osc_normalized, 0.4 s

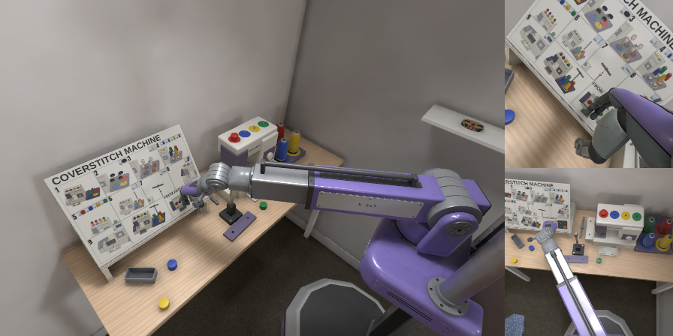R 695 312 170, -2 0 -100, 100 8 -2, 44, tips 15 18 122, 24 77 123, 7 77 122, -9 32 78, -18 32 70. Base. Camera 203 705 921, 41 -63 -66, -79 -61 8

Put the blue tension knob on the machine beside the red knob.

[-0.116, 0.465, -0.308, 0.002, -0.018, -0.033, 0.06, 0.000, 0.000, 0.000, 0.000, 0.000, 0.000, 0.000, 0.000, 0.000, 0.000, 0.000, 0.000, 0.000, 0.000, 0.000, 0.000, 0.000, 0.000]
